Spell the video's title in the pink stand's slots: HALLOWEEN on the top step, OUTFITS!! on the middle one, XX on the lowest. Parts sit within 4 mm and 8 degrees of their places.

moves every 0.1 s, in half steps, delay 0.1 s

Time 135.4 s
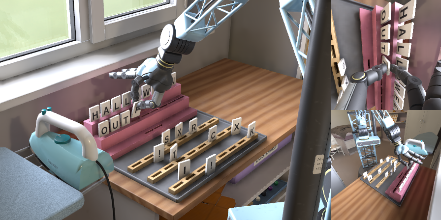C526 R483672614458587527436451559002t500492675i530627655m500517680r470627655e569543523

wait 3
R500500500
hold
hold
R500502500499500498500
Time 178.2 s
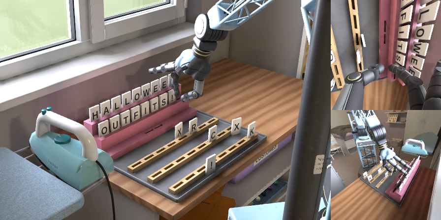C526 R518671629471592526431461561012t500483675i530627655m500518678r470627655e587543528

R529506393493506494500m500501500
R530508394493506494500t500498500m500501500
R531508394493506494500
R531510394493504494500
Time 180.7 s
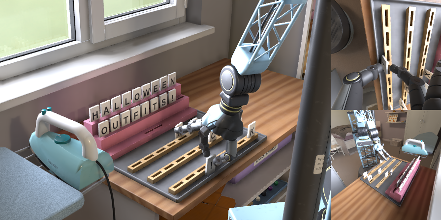C526 R539689559481596520435473570018t500479676i530627655m500520678r470627655e585523497

hold
hold
hold
Rt500512498m500493499
hold
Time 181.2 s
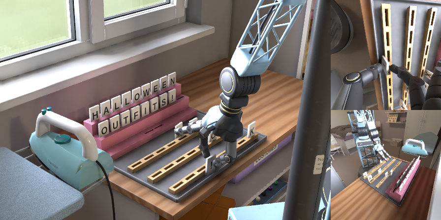C526 R539690559481596520435473571018t500479676i530627655m500520678r470627655e585523498

Rm500493499
Rt500506499m500493499
Rt500507498m500493499
Rt500510497m500493499
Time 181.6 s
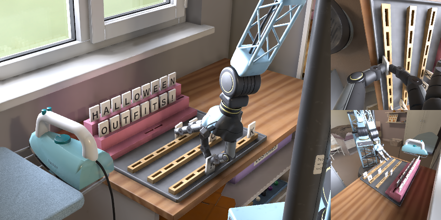C526 R539690559481596520435473571003t500489675i530627655m500515678r470627655e585523498

Rt500511496m500492499
Rt500512496
hold
Rt500509496
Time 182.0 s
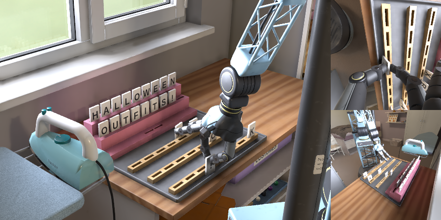C526 R539690559481596520435473571002t500492675i530627655m500517680r470627655e585523498

hold
hold
R500484500
R499466503
R497442514
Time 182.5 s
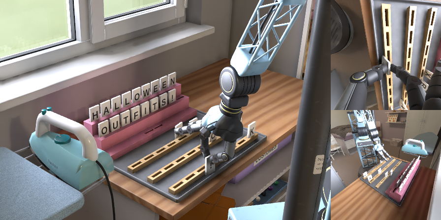C526 R539689559481596520435473571002t500493675i530627655m500518681r470627655e585523497

R496430532
R492434564499500503500
R489450589502498504500
R487466605502496506500
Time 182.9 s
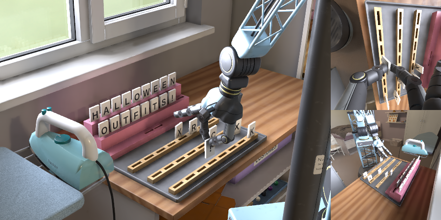C526 R538676566481596520435472570002t500493675i530627655m500518681r470627655e589519491

R485474608503496507500
R487480609504496509500
R486486612506496510500
R485488610506494510500
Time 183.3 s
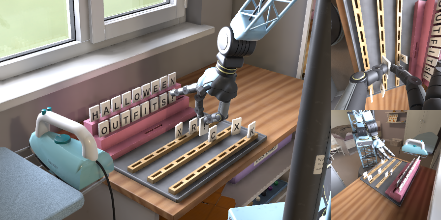C526 R535670588476595521434468568002t500493675i530627655m500518681r470627655e592524501

R485490610506494510500
R486494612507494512500
R486496612507494512500
R483498611505494511500
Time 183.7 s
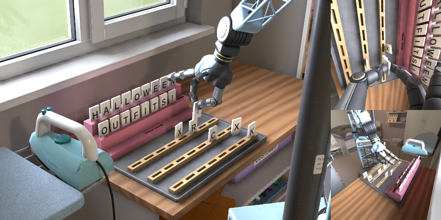C526 R532668611469592523434462564002t500493675i530627655m500518681r470627655e597532516

R483502611505496511500
R481504610506496508500
R480506608506498508500
R479508604
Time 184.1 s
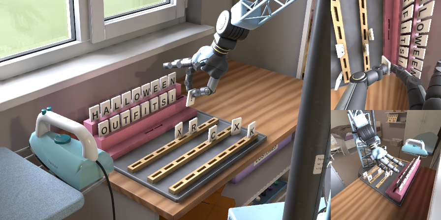C526 R528668634462589524434456560002t500493675i530627655m500518681r470627655e600544531

R478512598503500503500
R478514583
R479516565
R485516541
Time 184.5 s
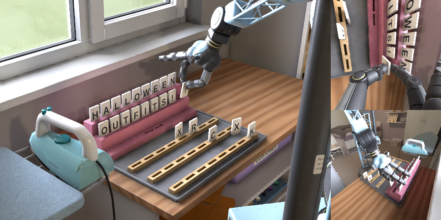C526 R524670654460588525434454559002t500493675i530627655m500518681r470627655e597558543

R489514520
R494508507
R498502501
hold
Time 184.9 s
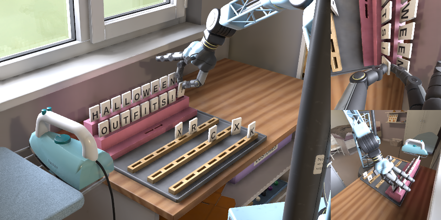C526 R521673660460588525435453559002t500493675i530627655m500518681r470627655e594564547

hold
hold
R500500500
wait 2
R502502499501500502500
R502504499504500505500
